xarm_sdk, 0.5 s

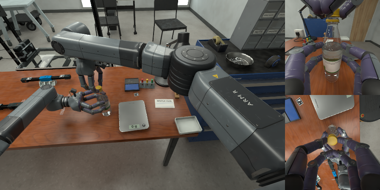R 665 202 220, 0 0 -100, -97 22 0, 24, tips 22 -21 175, 22 22 175, -22 6 174, -22 -6 174. L 658 180 116, 4 -100 -9, -100 -4 0, 47, tips 22 32 175, 22 -34 175, -22 -35 175, -22 35 175. Camera 130 -6 696, 69 -5 -72, -8 -100 0
right.set_servo_cartesian([664.7, 201.9, 219.8, 180.0, 0.2, -102.8])
right.set_gripper_position(134)
right.move_thumb(22.3, -21.5, 175.1)
right.move_index(22.1, 21.5, 175.4)
right.move_middle(-22.1, 5.8, 174.4)
right.move_ring(-22.1, -6.4, 174.4)
left.set_servo_cartesian([657.9, 179.5, 115.6, -179.3, -84.9, -88.4])
left.set_gripper_position(266)
left.move_thumb(22.5, 32.3, 174.7)
left.move_index(22.1, -34.2, 174.5)
left.move_middle(-22.1, -35.3, 174.9)
left.move_ring(-22.1, 35.0, 174.6)

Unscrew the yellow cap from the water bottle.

right.set_servo_cartesian([644.6, 195.6, 221.0, 180.0, 0.4, -44.8])
right.set_gripper_position(50)
right.move_thumb(22.0, 8.5, 160.5)
right.move_index(24.1, -20.9, 152.1)
right.move_middle(-22.1, -31.3, 148.3)
right.move_ring(-22.1, 31.8, 148.2)
left.set_servo_cartesian([657.0, 179.9, 111.9, -179.0, -85.1, -88.8])
left.set_gripper_position(181)
left.move_thumb(22.5, 3.3, 162.7)
left.move_index(21.1, 6.8, 158.5)
left.move_middle(-23.1, 6.8, 158.9)
left.move_ring(-23.1, -6.0, 158.6)
